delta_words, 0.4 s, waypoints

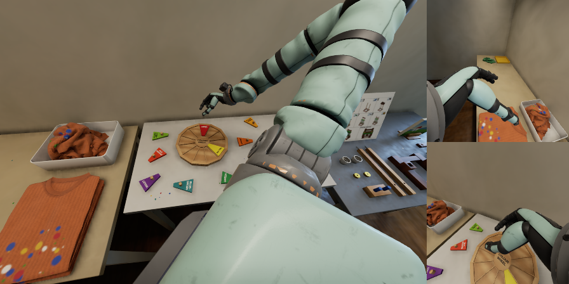R -28 381 468, -67 67 -31, -30 14 94, 19, tips 13 17 105, 13 61 105, 5 36 62. L -504 74 -9, -17 61 77, 96 -5 26, 81, tips 13 10 103, 18 -89 104, 3 -89 105. Base. Head -54 50. Camera 634, 3 78 62, 100 -4 0

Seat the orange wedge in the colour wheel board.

R right 119 down 82 away 19 tipaway 4 cw 6 open 1t500500500i500499500m501500500 L right 0 B500500500 E501500
